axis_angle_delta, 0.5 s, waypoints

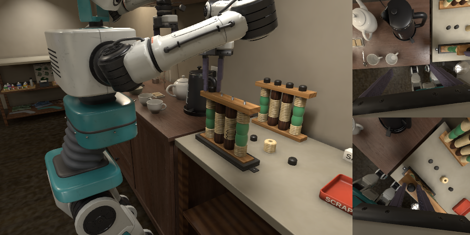R 420 -145 225, 0 0 -100, 56 -83 0, 37. L 400 140 314, 0 0 -100, 0 -100 0, 128. Base. Camera -153 -771 443, 51 78 -37, 83 -56 -2

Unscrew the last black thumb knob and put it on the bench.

right position: 0.0 0.0 0.0; rotation: 0.00 0.00 -1.00 66.4
left position: 0.0 0.0 0.0
base: 0.0 0.0 0.0
